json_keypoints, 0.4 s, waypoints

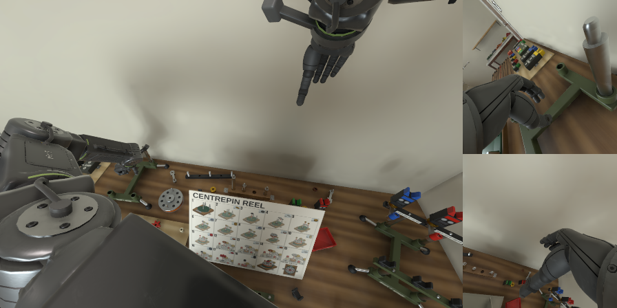R 471 59 1410, 0 0 -100, 100 0 0, 81, tips 13 -10 103, 18 89 104, 3 90 105, -11 90 102, -24 88 86. L 297 663 914, 0 0 -100, 22 -98 0, 31, tips 13 -17 104, 19 -61 105, 5 -61 105, -9 -34 55, -18 -33 50. Base. Head 28 50. Camera 121 40 1586, 56 30 -77, 47 -88 0
{"right": {"points": [471.2, 59.4, 1529.7, 420.6, 59.3, 1409.8, 521.2, 59.4, 1409.6], "thumb": [12.5, -10.4, 103.3], "index": [17.8, 89.0, 104.3], "middle": [3.3, 89.6, 105.3], "ring": [-10.6, 89.9, 102.2], "little": [-23.7, 87.8, 85.8]}, "left": {"points": [297.7, 662.7, 1033.5, 303.1, 637.6, 913.5, 291.9, 687.7, 913.5], "thumb": [12.7, -16.9, 104.3], "index": [19.4, -61.0, 105.2], "middle": [5.5, -60.7, 105.1], "ring": [-8.7, -34.2, 55.1], "little": [-18.1, -32.7, 49.8]}, "base": [0.0, 0.0, 0.000], "head": [0.493, 0.873]}

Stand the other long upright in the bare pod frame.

{"right": {"points": [471.5, 59.7, 1530.6, 421.0, 59.9, 1410.7, 521.6, 59.9, 1410.5]}, "left": {"points": [361.5, 605.9, 1073.5, 353.7, 584.0, 953.4, 369.9, 628.7, 953.6], "thumb": [12.7, -18.4, 104.3], "index": [19.4, -60.6, 105.2], "middle": [5.5, -60.2, 105.1], "ring": [-8.7, -34.3, 55.3], "little": [-17.5, -32.8, 49.2]}, "head": [0.497, 0.873]}
